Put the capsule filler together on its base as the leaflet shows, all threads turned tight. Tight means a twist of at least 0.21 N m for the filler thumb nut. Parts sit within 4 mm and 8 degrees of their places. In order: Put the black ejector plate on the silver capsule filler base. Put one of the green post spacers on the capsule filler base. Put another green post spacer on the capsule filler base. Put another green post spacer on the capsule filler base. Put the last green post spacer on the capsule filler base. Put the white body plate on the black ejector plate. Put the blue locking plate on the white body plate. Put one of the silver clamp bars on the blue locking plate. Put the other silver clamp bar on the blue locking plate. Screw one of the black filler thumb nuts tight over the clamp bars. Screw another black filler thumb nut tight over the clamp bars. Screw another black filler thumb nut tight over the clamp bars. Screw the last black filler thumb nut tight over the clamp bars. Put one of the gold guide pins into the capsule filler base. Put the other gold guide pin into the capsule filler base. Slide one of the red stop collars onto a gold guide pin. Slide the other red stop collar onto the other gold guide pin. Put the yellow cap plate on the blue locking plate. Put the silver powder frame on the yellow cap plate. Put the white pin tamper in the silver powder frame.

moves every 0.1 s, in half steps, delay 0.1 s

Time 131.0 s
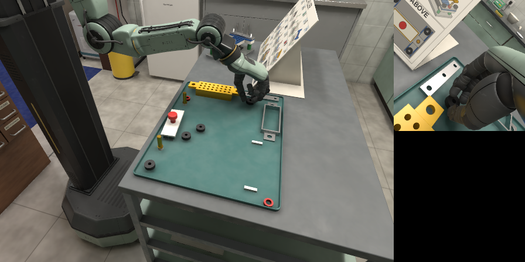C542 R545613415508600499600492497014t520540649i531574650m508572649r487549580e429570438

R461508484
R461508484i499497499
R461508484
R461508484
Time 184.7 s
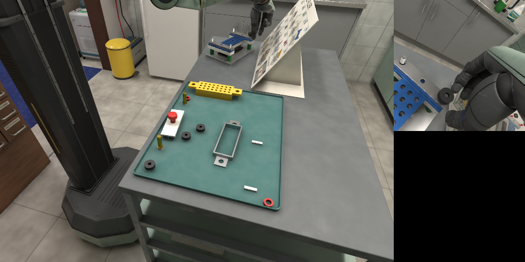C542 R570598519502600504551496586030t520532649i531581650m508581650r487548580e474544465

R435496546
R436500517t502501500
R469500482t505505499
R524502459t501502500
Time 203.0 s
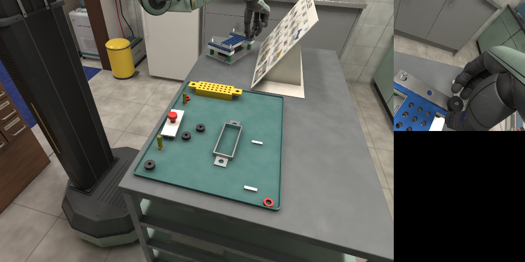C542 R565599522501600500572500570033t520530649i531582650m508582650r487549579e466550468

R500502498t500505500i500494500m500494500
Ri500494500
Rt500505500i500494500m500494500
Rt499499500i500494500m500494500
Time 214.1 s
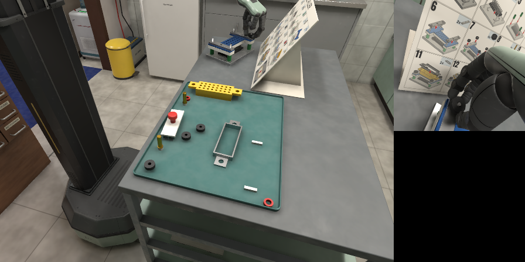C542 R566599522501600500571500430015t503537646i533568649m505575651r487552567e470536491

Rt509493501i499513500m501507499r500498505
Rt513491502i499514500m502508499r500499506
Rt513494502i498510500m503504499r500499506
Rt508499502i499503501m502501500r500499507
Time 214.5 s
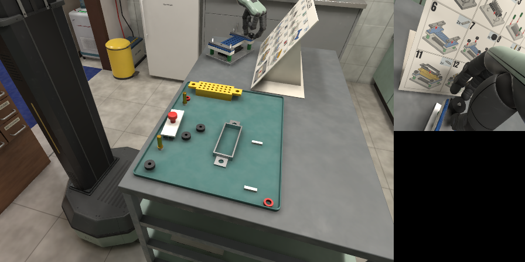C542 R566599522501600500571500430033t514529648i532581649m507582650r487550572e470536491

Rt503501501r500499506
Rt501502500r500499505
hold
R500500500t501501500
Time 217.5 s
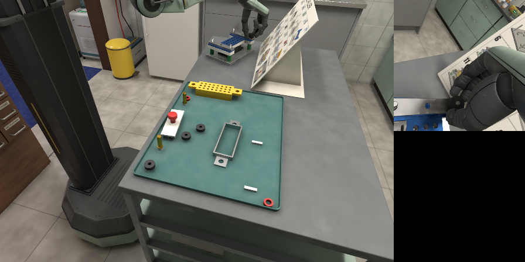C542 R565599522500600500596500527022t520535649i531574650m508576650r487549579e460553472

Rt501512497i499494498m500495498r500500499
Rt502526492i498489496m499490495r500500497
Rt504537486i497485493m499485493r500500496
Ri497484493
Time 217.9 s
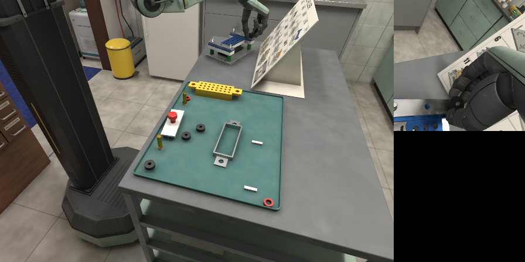C542 R565599522500600500596500527018t520536649i531571650m508574650r487549578e460553472

Ri497483493m499484492r500500497
Rr500500497
Rr500500497
Rm500484493r500501497
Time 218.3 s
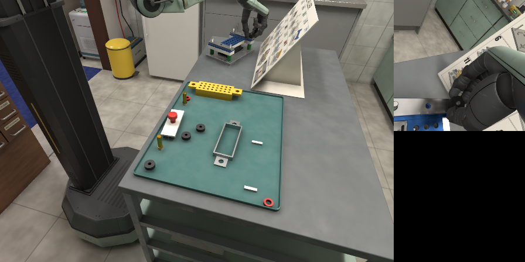C542 R565599522500600500596500527016t520537648i531571650m507574649r487549573e460553472

Rt503534487r500501497
hold
R500500500500512500500r500501497
R500500500500534500500
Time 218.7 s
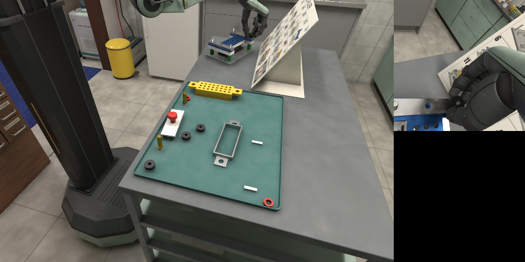C542 R565599522500600500597500526016t520537649i531571650m507574650r487550570e460553472

R500500500500550500500
R502500499498554500500r499501499
R502500499498556500500t507531488i496485494m500484493
R500500498498558500500t509525492i497489496m500487495r500501499
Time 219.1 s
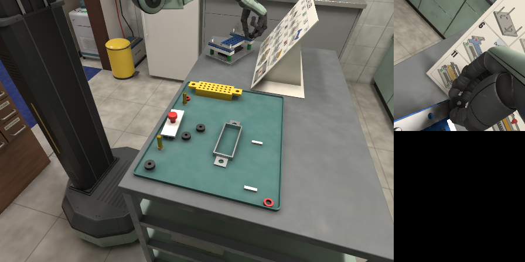C542 R565599523500600500599500490014t514538648i532569649m507574650r486551568e460552477

R501498496500556500500t512528490i497488495m500485493
R499498494500556500500t515531489i497488495m499482492
R499498494498550501500t518533488i496488495m498480491
R499498494498538501500t521534487i496487495m498478490
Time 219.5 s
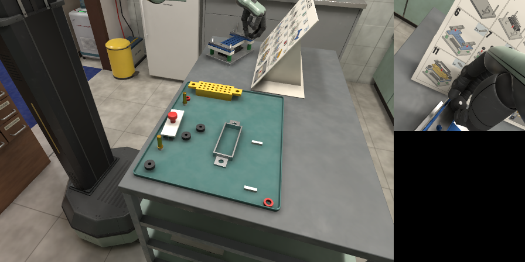C542 R565600523501600501587500451013t507540647i532566649m509576650r487552567e464546484

R498498493500526502500t523534487
R496498491500522502500t526534488
R496498491500522500500t527534487m497477490
R496498493500522502500t529535486m497476489
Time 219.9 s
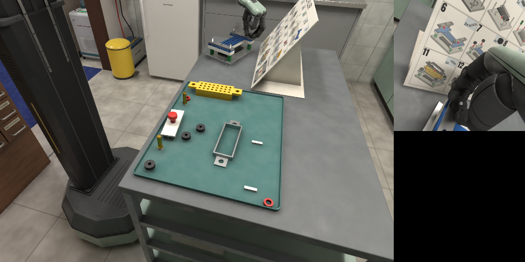C542 R566600523501600500577500436011t505540646i531564648m510576650r487552567e468539489

R496498493500520502500
hold
R496498493t529535485i496487494
hold
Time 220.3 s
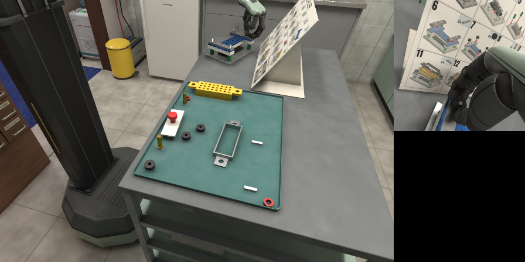C542 R565599523501600500571499429012t508540647i532565649m511577651r487552567e470536492

Rm496475487
R499498498500500500500
hold
hold
Ri494485494m493474487
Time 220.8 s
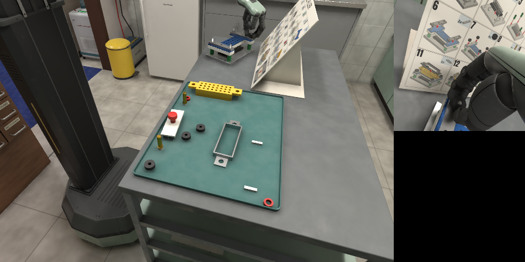C542 R565599523501600500572499430012t509540647i533566649m513577651r487552567e470536491

R500500500500500500500
hold
Ri496485493m506483492
Rt507527488
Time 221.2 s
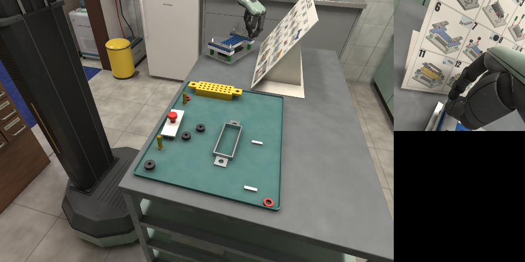C542 R566599523502600500573499431000t534553644i530566649m500571649r487552567e469537491

Rt489516493i497487494m507486494
Rt488509495i497487494
Ri497488495
Rt489507495i497489496
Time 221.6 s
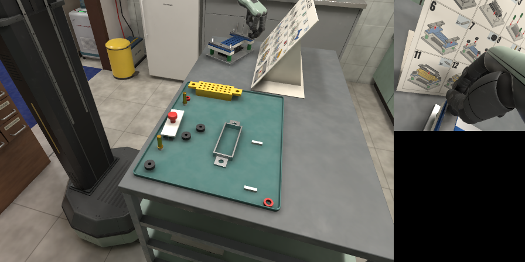C542 R567599521501600500572499430000t535560641i530566649m507569649r487552567e470536491

R488500507t493504496i498493497m500489494r500500501
R485498504501504502500t493490502i500503501m500498498r500498505
R485498503501506502500t490474505i502516503m500509500r500497508
Rt490468506i502521504m500513501r500498507
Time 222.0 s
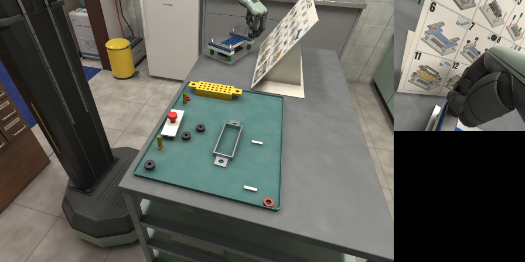C542 R567599522501600500570499429000t534558639i528567649m508570649r487550570e470536491

Rt488466507i501518503m500513501r500499507
Rt487473505i500508500m500507501r500499505
R500502498t492491502i500501499
Rt497502501i500498499m500499500r500500502
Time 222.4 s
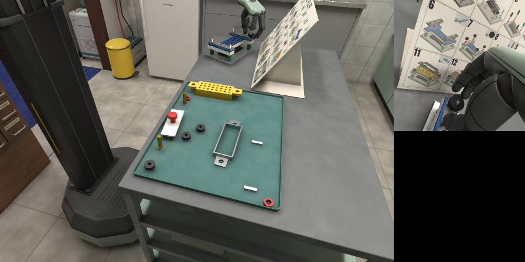C542 R565599522501600500570500428043t521522647i530586652m508583650r487548579e470536492

R502500499t500507500
Rt501506500i501498499
Rt501503500
R498498501t501502501
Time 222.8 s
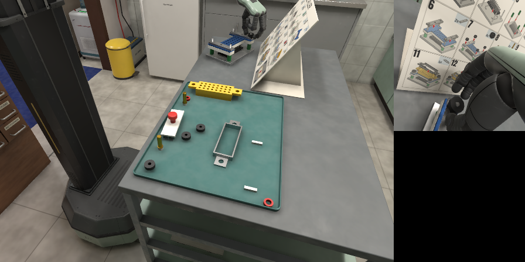C542 R565599522500600500570500428036t519528647i530584651m508582649r487549580e470536491

Rt500501501
Rt500501501
Rt500501501i500499500
hold
hold
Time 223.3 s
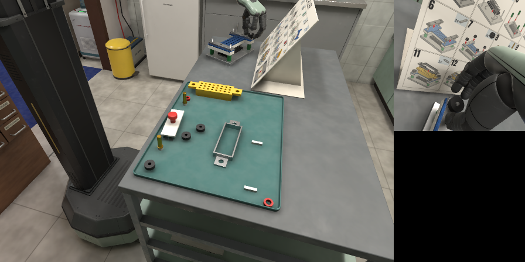C542 R565599522500600500570500428034t520529649i531583650m508582649r487549580e470536491

R500500500500486500500
R500500500500474502500
R500500498500470502500
R500500500500468500500
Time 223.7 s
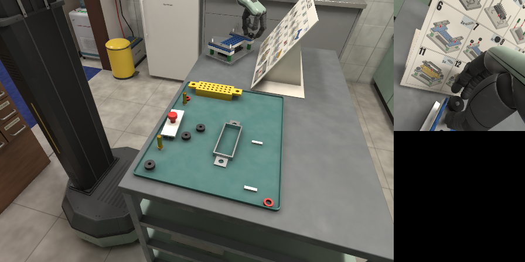C542 R565599522499600500578500438033t520530649i531582650m508582649r487549580e468539489

R500502500500468500500
R500502500500466500500
R500500498500456500500
R500500498502442500500
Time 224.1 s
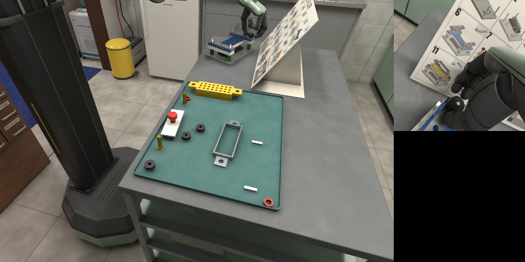C542 R565599522499600499592500461033t520530649i531582650m508582649r487549580e464545485

R500500500502434499500
R500500498502436499500
R499500498500438500500
R500500500500446500500
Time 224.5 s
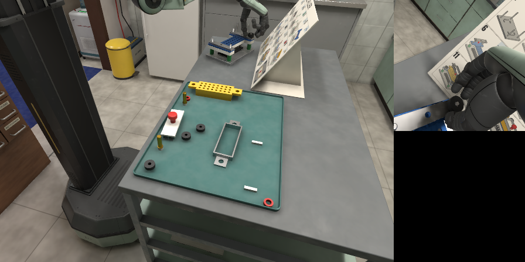C542 R565599522500600499600500508033t520530649i531582650m508582649r487549580e460552476

R500500500502470500500
hold
R500500500
hold
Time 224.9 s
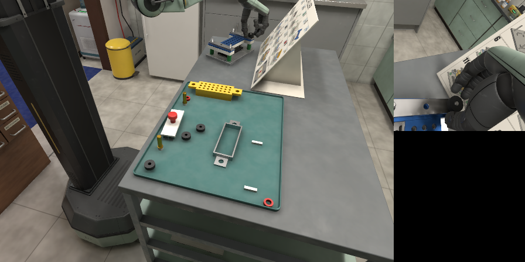C542 R565599522500600499596500527033t520530649i531582650m508582649r487549580e460553473

Rt500503500i500496500m500498501
Rt500505500i500494500m500496501
Rt500505500i500494500m500495500
Rt499500500i500494500m500494500
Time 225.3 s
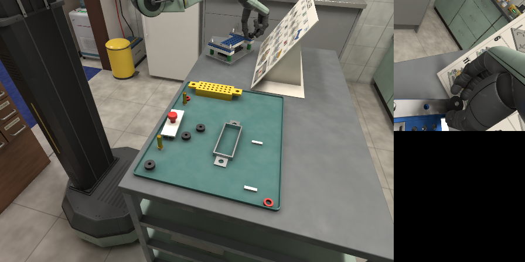C542 R565599522500600499596500527028t520532649i531578650m508580650r487549580e461553473

Ri500494500m500494500
Ri500494500m500495500
R500502500i500493500m500494500
Ri500499499m500494499
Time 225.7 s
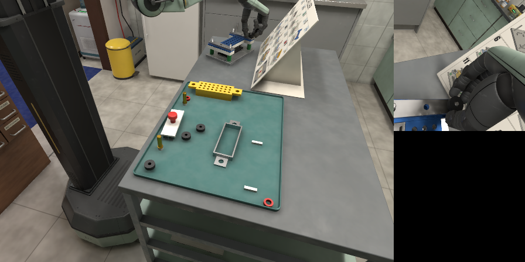C542 R565599522500600499596500527022t519531649i531572651m508573650r487549580e461553473

Rt500504499i499497499m500499499
Rt502517496i498491497m500494497r500500498
Rt503529491i497484495m499488494r500500496
Rt503530491i497483494m499486494
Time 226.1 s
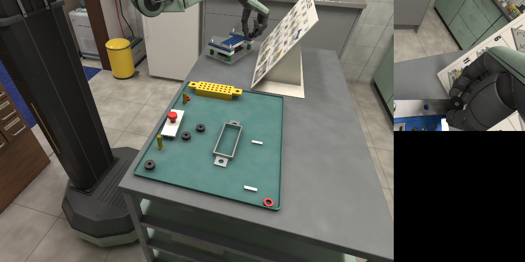C542 R565599522500600499596500527019t519533649i531571651m508571650r487549579e461553473

Rt502524493i497485495m499489495r500500496
Rr500500497
Rr500500497
Rt503527491i497484494m500488494r500500497
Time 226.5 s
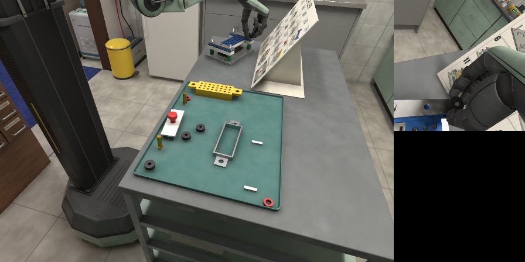C542 R565599522500600500596500527018t519534649i531571651m507571650r487549574e460553473

Rt504530490i497482493m500486494r500501497
Rt504531489m500486493r500501497
R500500500500506500500t503526492i497485494m499489495r500501497
R498500500500528500500t503526491i497484494m499488494r500501497
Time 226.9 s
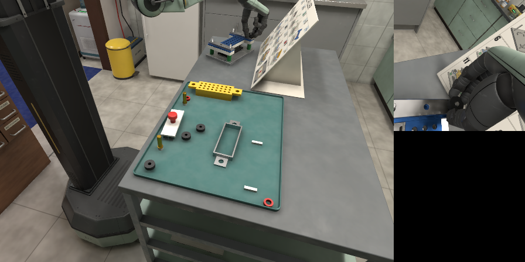C542 R565599522500600500597500526018t519534649i531571651m509571650r487550570e460553473

R498500500500548500500t503524493i497486495m499489495
R500500500500554500500t505526491i497485494m499487494r500501498
R500500498498556500500t507529490i497484494m499484493r500502499
R499500498498558500500t509531489i497484494m499482492
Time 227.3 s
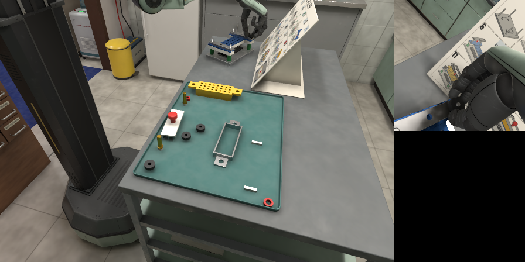C542 R565599523500600500600500492017t515535648i531568650m508573650r487551568e460552477

R499500498500558500500t510532488i497484493m499482491
R499500498500556502500t512531489m499481491
R499500496498556501500t515531489i496486494
R499498496498558501500
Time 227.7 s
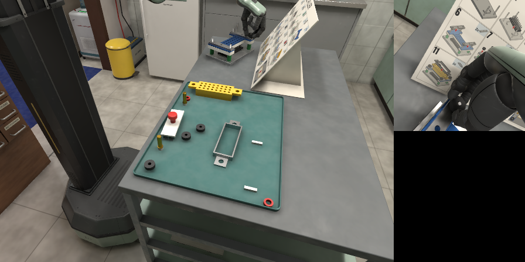C542 R565600523500600500587500452013t510537647i532565649m508573650r487552567e464545484

R497498495500552500500t519531489m499480490
R495498495500530500500
R495498495t523531489i496490495m498478489
R499498498500498500500t524531489i496489495
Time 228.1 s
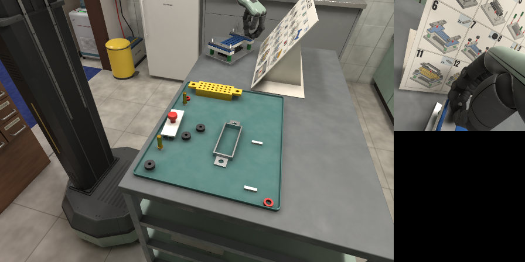C542 R566600523501600500571500429012t508538647i532564649m509574651r487552567e470536491

hold
Rt525532488
hold
Rt526532488
Rt515522494i497492497m499485493
R499496498t504505499i499498499m500496498
Rt499500500i500501500m500501500
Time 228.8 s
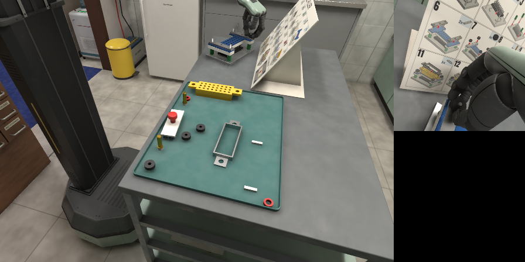C542 R566599523501600500572500431014t509537647i532565649m508574651r487552567e470536491

Rt500499500
Rt501499500i500501500
Rt502499500i500501500m500500499
Rt502497500i500504500m500503500
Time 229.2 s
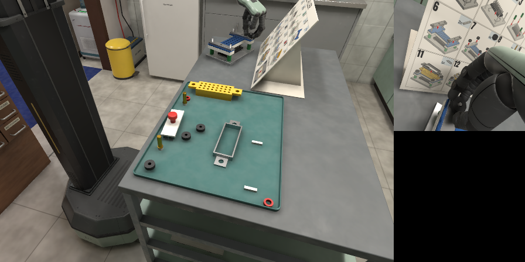C542 R566599523501600500572500430018t508535647i532567649m508577651r487552567e470536491

Rt506493501i500512500m500506499r500498504
Rt509492501i500515499m500507499r500497508
R499500498t508496501i498515500m500504499r500497509
Rt505500501i499507501m500501500r500498508
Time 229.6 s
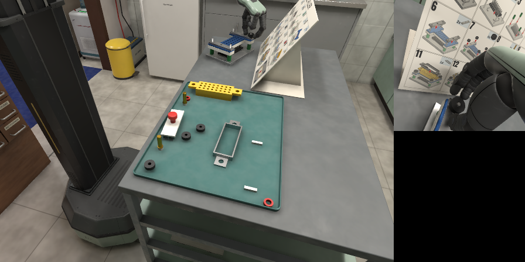C542 R565599522501600500571500430034t515528648i532579649m509583650r487550573e470536491

Rt503503500i499501501
Rt502502500r500500503
R500498500
hold
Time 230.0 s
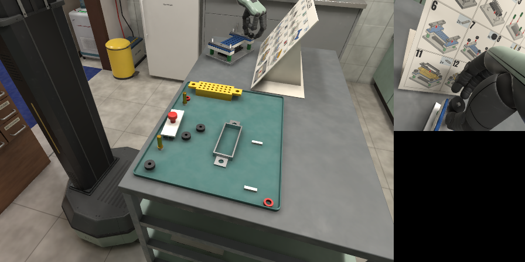C542 R565599522500600500571500430034t519530648i531583650m509583650r487548579e470536491

R500498500
R500498500
hold
hold
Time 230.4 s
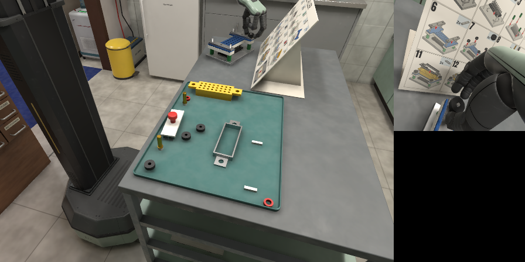C542 R565599522501600500571500430034t519530648i531583650m509583650r487549579e470536491

R498500500500486500500
R499502498500474500500
R499502498500470500500
R498500500500470500500
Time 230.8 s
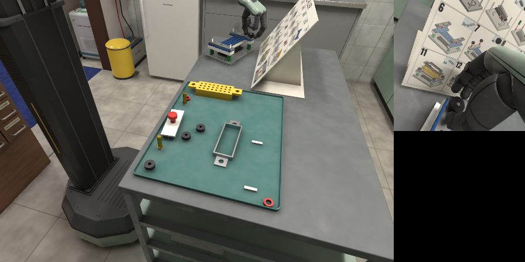C542 R565599522500600500580500440034t519530648i531583650m509583650r487549579e468540489

R498502500500470500500
R500502498500468500500
R500502498500454500500
R500502498502440500500
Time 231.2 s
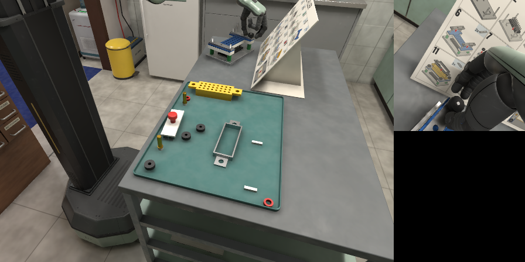C542 R565599522500600500592500462034t519530648i531582650m509583650r487549579e464546484

R499500498502434500500
R499500498500434500500t500500501
R500500500502436500500
R502500500502450500500
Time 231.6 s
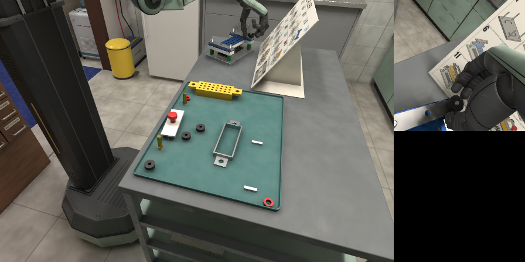C542 R565599522500600499599500510034t520530649i531582650m509583650r487549579e460552476

R502498500502476499500
hold
hold
R498500500500500500500
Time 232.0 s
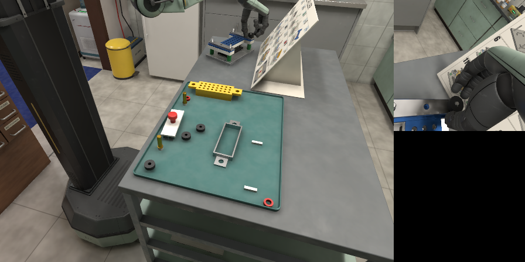C542 R565599522500600500596500527034t520530649i531582650m509583650r487549579e460553472

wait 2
Rt500505499i500498500m500497500
R500502500t500507499i500496500m500495500
Ri500496500m500495500
Rt500499500i500496500m500495500
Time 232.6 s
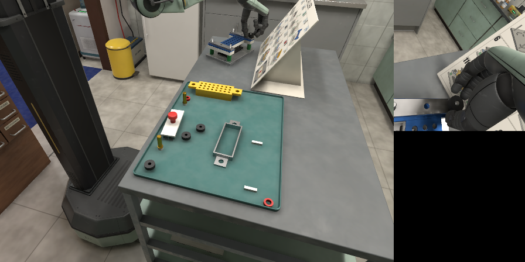C542 R565599522500600500596500527029t520533649i531581650m509580650r487549579e460553472

Ri500496500m500495500
Ri500496500m500495500
Ri500496500m500494500
Ri500496500m500494500
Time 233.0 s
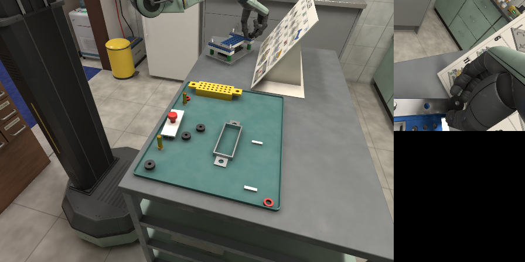C542 R565599522500600500596500527024t520532649i531576650m508574650r487549579e460553472

Ri500495500m500499500
Rt500501500i499500500m500498499
Rt501513497i499496498m499493496r500500499
Rt502525493i498490496m499487494r500500496
Rt503531489i498485494m499484492
Rt502523493i498489496m499487494r500500496
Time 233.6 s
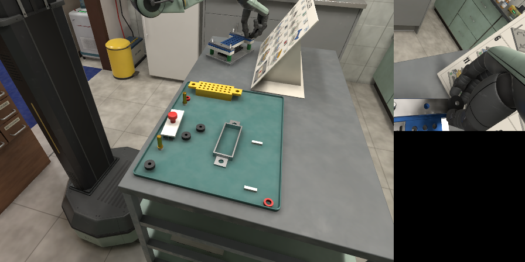C542 R565600522500600500596500527018t519535648i531573649m508571650r487549577e460553472

Rt502522493r500500497
Rt502523493i498488496m498486494r500500497
Rt503522493i498489496m499487494r500500497
Rr500501497
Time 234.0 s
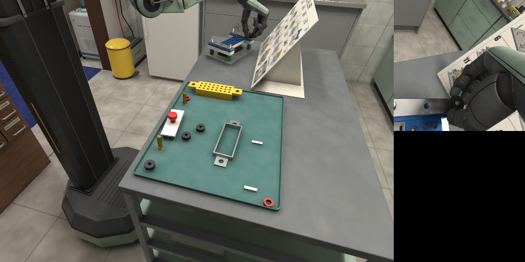C542 R565600522500600500596500527018t519535648i531572649m507571650r487549573e460553472

Rt503523492i498488496r500501497
Rt503523493r500501497
R500500500500510502500t503522494i499489497m500488495r500501497
R500500500500532502500
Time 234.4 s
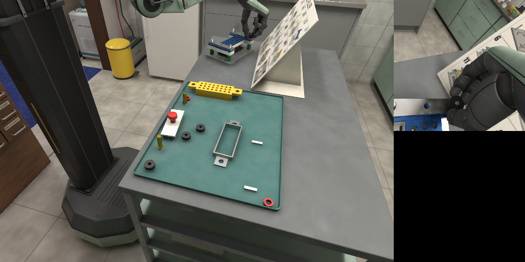C542 R565600522500600500597500526018t519535648i531572649m508571650r487550569e460553472

R498500500500550500500t503522493r500502499
R498500501500558500500t505526492i497489496m499486494
R498500500500558500500t507529490i497488495m498483492
R499500498500558500500t510532488i497488495m498480490
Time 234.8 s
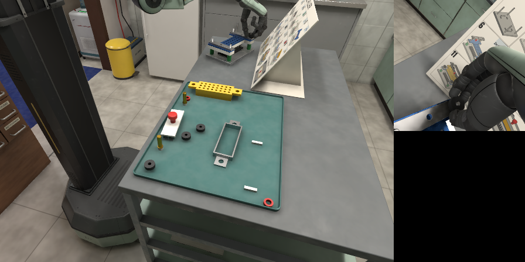C542 R565599522500600501599500490018t514535648i531570649m509573651r487552568e460552477

R499500498498558500500t512532488
R499500498498558501500t514531489m498479490
R499500498500558502500
R499500498500558500500t519530489m496478489
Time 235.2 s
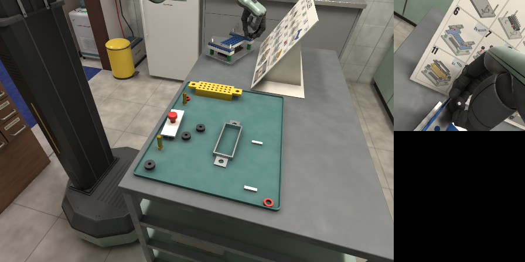C542 R565600522500600501587500450015t508537647i531568648m510573651r487552568e464545485

R497498497500548500500t523533489i497487496m496475489
R495498497500528502500t526533488
hold
Ri496484494m506483492
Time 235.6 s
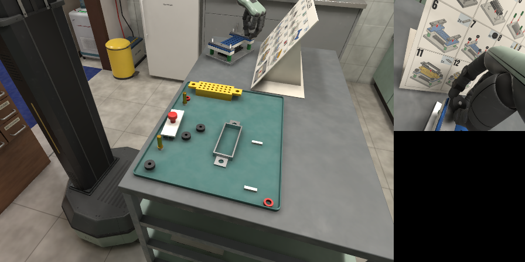C542 R565600523500600500571500429010t509539646i532569649m500568650r487552568e470536491

hold
R504500501500502500500t519532488i495478491m505490495
R503502503500500500500
hold
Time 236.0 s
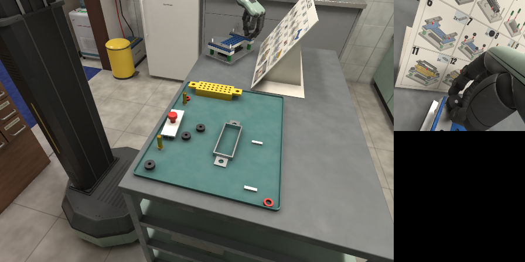C542 R564599521500600500570500429011t515538648i533572651m507564649r487552568e470536491

R505502505t517533487i494477490m499488493
hold
Rt516532488i494478491m499489494
R506500508t508515496i496489496m500495498
